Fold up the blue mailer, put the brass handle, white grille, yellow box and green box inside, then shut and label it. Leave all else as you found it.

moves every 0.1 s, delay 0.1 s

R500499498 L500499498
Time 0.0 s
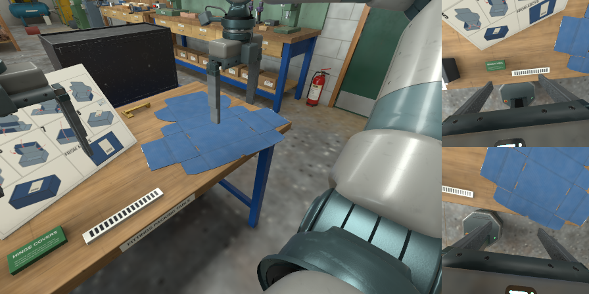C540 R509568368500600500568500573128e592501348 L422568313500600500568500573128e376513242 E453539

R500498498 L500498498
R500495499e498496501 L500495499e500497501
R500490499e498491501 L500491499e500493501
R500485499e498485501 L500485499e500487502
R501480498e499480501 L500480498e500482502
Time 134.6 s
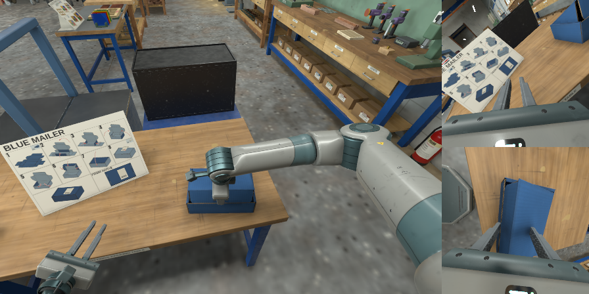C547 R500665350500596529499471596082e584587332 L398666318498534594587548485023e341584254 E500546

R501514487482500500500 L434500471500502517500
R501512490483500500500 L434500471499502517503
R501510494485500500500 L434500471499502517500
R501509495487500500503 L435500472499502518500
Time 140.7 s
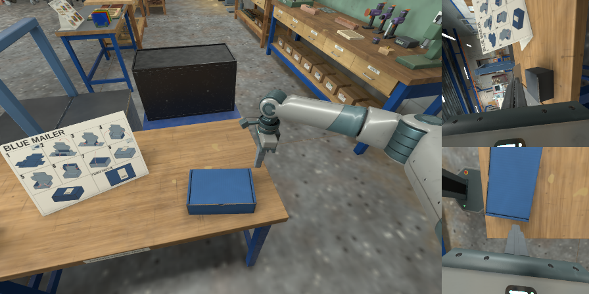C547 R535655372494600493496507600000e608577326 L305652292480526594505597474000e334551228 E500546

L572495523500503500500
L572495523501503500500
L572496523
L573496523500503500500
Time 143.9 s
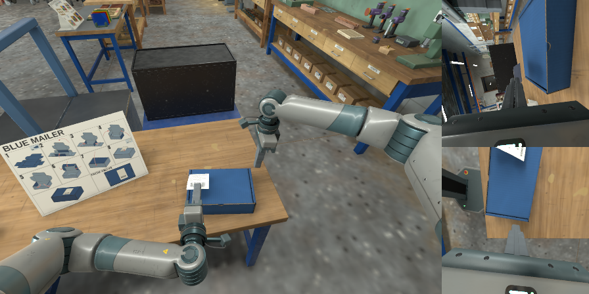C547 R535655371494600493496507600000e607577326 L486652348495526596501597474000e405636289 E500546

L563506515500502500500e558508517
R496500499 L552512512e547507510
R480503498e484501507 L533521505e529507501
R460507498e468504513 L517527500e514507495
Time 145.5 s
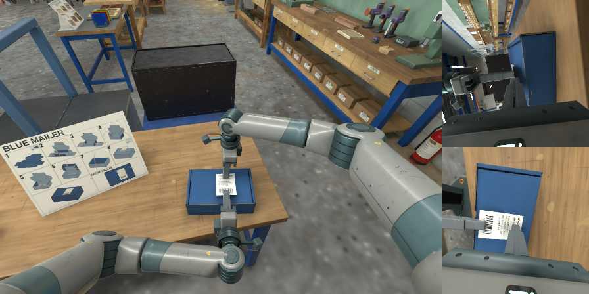C547 R505671371494600492496507600000e580587332 L505668351497526597500597474000e423643289 E500546

L500497498500500500510
L500494496500500500511
L500492487
R500502499 L500491476500500500504e500504495
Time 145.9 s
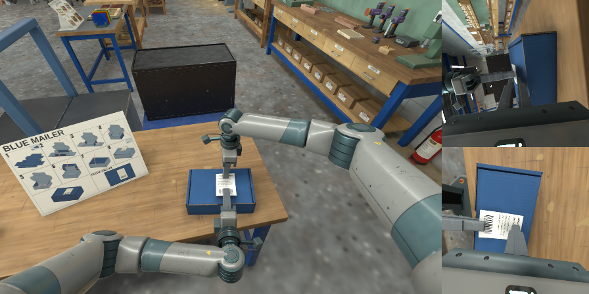C547 R505671370494600492496507600000e580587332 L505667351497526597500597474011e423643289 E500546

R500499497 L494490468e494507487
R500495493 L485488470500500500506e485510478
R500490487e508494500 L471485474e472509472
R500487480e511492500 L460482479500500500504e461507467
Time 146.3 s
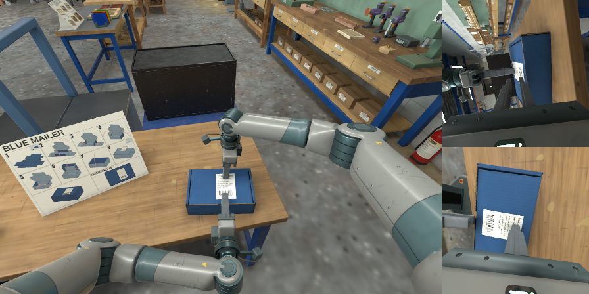C547 R505670369494600493496507600000e581587331 L502663341498527596500596473021e419645282 E500546

R501488475 L453480485
R500496472 L451481491
R501504479 L449482496
R501509488 L448485498501499500505
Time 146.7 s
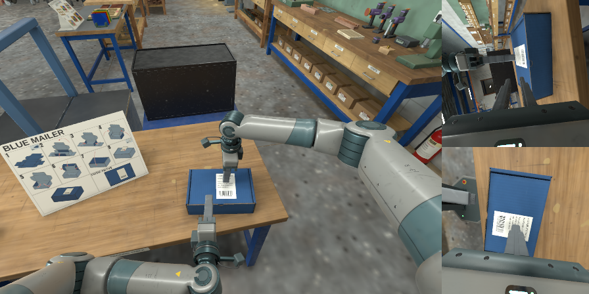C547 R505668362494600493496507600000e586586331 L487657338498527596500596473025e404644276 E500546

R500511495 L446486499e447477493
R500511498 L448488498e449475493
R500507498 L463491498
R500502497 L479494498
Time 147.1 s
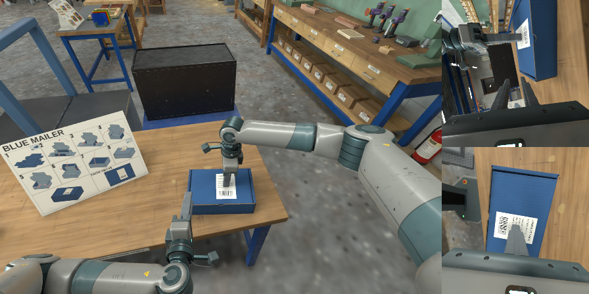C547 R505671361494600493496507600000e586588331 L470654337498527596501596473030e388637273 E500546

R501494493
R501486486
R501486476
R501491469
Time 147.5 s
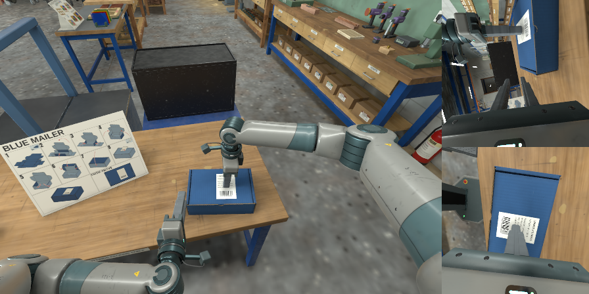C547 R505669357494600493496507600000e587587330 L468653337497526596501596474030e386636272 E500546

R501501474
R501508484
R500511493
R500512497
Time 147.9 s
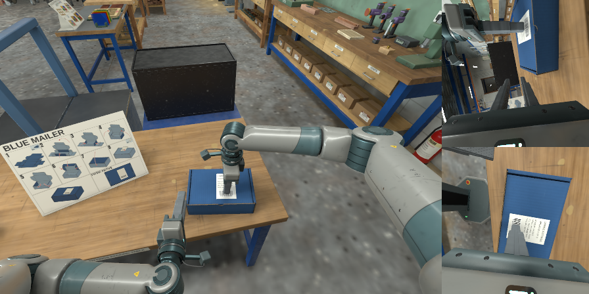C547 R506670351494600493496507600000e589588329 L468653337497526596501596474030e386636272 E500546

hold
R501504499
hold
hold
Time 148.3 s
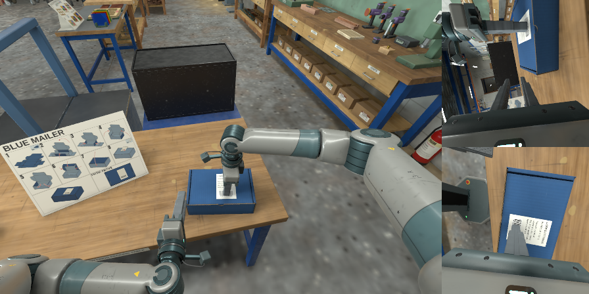C547 R506672351494600493496507600000e589589329 L468653337497526596501596474030e386636273 E500546

hold
hold
hold
L500500500
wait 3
R503485499
R509469500500500500513
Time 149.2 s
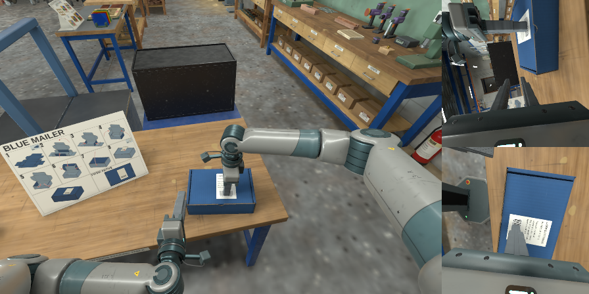C547 R506671351494600493496507600000e589589329 L468653337497526596501596474030e386636272 E500546

R522460502e523475501
R537463503500500500518e534474496
R549469504e542476491 L501499498
R555474505500500500512
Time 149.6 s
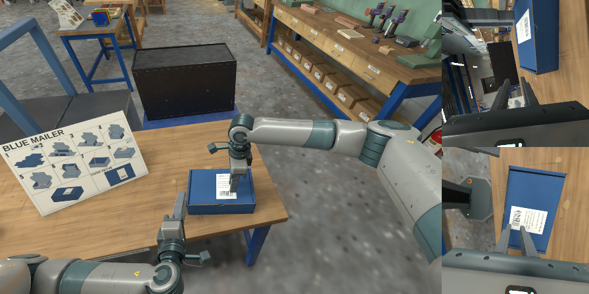C547 R513661352494600493496507600024e595583329 L468653337497526596501596474030e386636272 E500546

R558475506 L501500499
R558476506500500500512
R558476506
R558476505499500500512
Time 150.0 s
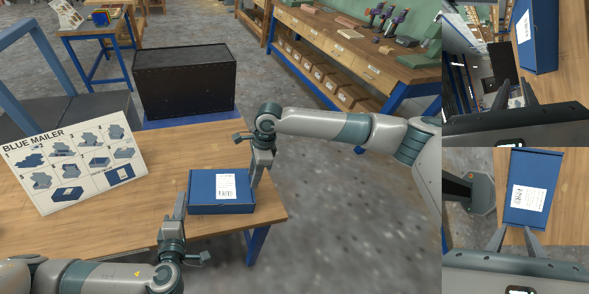C547 R533652355493600493496506600048e614576322 L468654337497526596501596474030e385636272 E500546

R558476505
R555477505
R540483503
hold
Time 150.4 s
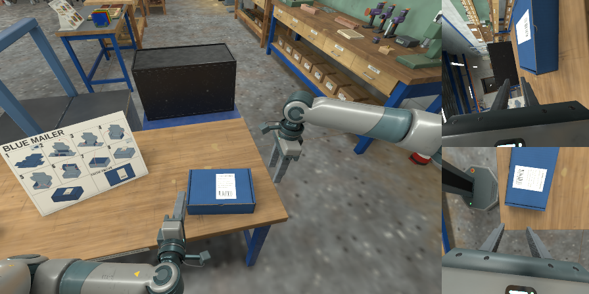C547 R549646357493599493496507600060e624572317 L468654337497526596501596474030e385636272 E500546

R508496500
hold
hold
hold
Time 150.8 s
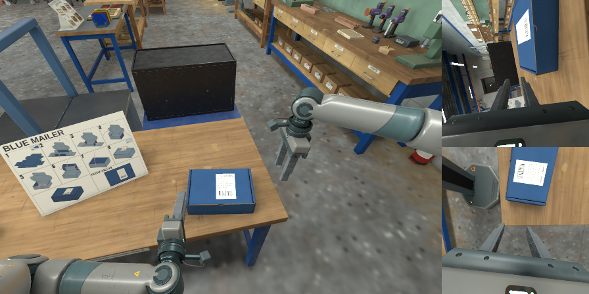C547 R553645357493599492496507600060e627570314 L468654337497526596501596474030e385636272 E500546

hold
hold
R499499499
R498499499
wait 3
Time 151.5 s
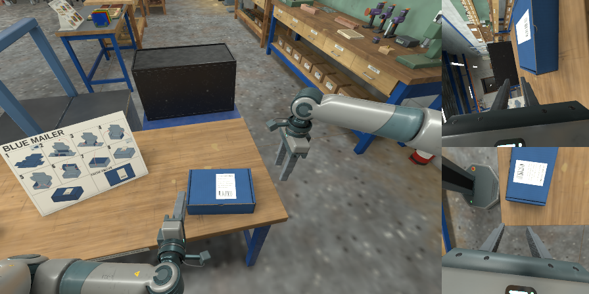C547 R552645357493599492496507600060e627570314 L468654337497526596501596474030e385636272 E500546

hold
hold
hold
hold
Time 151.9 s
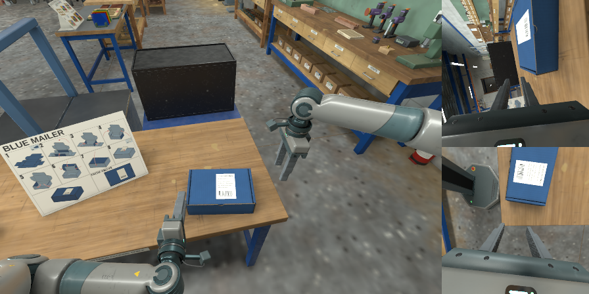C547 R552645357493599492496507600060e627570314 L468654337497526596501596474030e385636272 E500546

hold
hold
hold
hold
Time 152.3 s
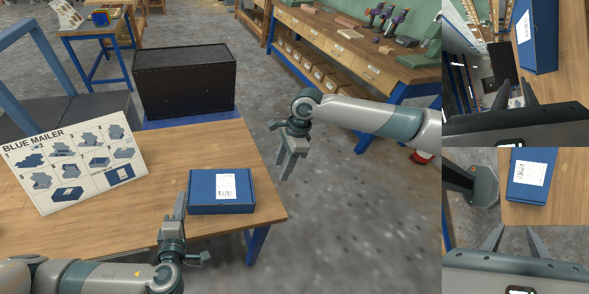C547 R552645357493599492496507600060e627570314 L468654337497526596501596474030e385636272 E500546

done
